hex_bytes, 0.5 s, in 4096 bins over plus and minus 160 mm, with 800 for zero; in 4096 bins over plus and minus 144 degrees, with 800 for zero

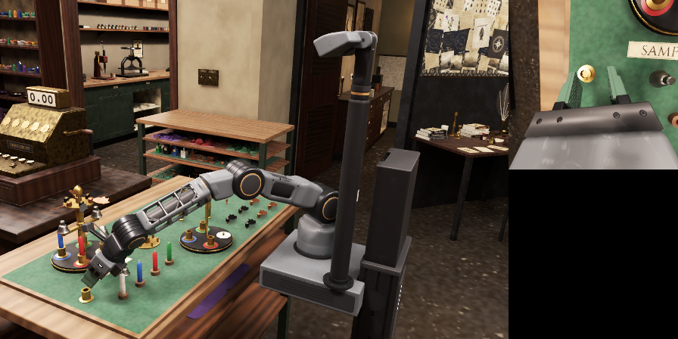R -408 653 1031, -59 79 14, 23 0 97, 43. Base. Camera 731, 1 30 95, 100 -4 0

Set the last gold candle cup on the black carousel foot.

7D674885F80E8027F08B2800800800
